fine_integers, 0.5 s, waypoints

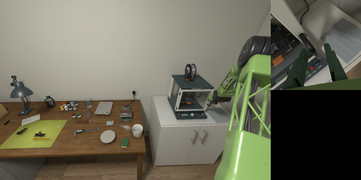R 1007 -288 261, 72 -15 -68, -21 -98 0, 36. Base. Camera 27 214 906, 83 18 -53, 21 -98 0
100693,-28760,26123,27946,-2921,12139,3646,0,0,0

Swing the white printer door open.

100927,-28716,25778,27944,-2918,12138,37,-2,2,0
